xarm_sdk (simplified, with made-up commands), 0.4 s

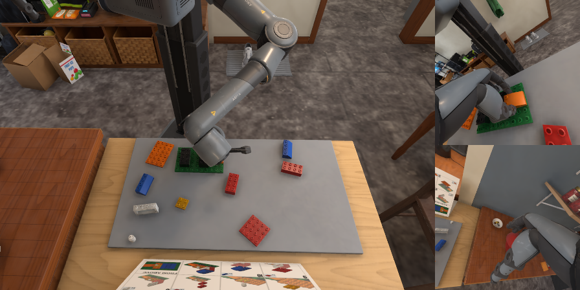R 525 42 476, 0 0 -100, 100 0 0, 96, tips 17 -13 122, 29 106 123, 6 107 125, -18 107 121. L 374 406 45, 0 0 -100, 77 63 0, 13, tips 18 -26 123, 25 -67 124, 6 -45 64, -14 -42 56. Base. Camera 768 633 743, -51 -27 -81, -45 89 -2
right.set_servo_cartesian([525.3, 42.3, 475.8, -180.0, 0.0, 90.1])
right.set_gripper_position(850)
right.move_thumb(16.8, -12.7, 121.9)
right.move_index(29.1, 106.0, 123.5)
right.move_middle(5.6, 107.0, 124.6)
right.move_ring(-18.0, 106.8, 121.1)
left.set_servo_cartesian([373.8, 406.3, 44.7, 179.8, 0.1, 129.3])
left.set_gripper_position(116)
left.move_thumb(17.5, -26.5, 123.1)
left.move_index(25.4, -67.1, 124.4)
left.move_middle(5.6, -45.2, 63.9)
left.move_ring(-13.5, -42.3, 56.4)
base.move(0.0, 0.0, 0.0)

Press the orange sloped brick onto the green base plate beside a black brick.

right.set_servo_cartesian([525.8, 42.9, 475.6, -179.9, 0.0, 90.0])
left.set_servo_cartesian([374.0, 406.3, 28.4, 179.9, 0.1, 129.3])
left.set_gripper_position(2)
left.move_thumb(23.7, -57.0, 110.9)
left.move_index(22.4, -37.1, 111.3)
left.move_middle(5.6, -44.7, 64.2)
left.move_ring(-13.3, -42.0, 57.1)
